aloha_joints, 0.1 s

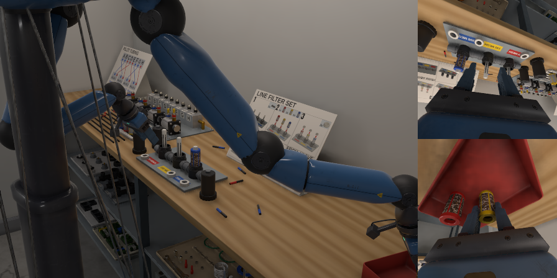R joints 53 33 51 0 -64 0, 452 -706 57, 21 -27 -94, 80 60 0, 35. L joints 1 -34 139 1 -71 -1, 354 219 167, 57 0 -82, 0 100 0, 50. Torso joints 818. Base. Camera -496 -973 711, 65 68 -35, 72 -69 0
[0.025, -0.587, 2.434, 0.015, -1.235, -0.026, 0.53, 0.923, 0.573, 0.893, 0.002, -1.116, -0.001, 0.37, 0.818, 0.000, 0.000, 0.000]

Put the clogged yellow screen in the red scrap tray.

[0.025, -0.587, 2.434, 0.015, -1.235, -0.026, 0.53, 0.923, 0.574, 0.891, 0.002, -1.116, -0.001, 0.52, 0.818, 0.000, 0.000, 0.000]
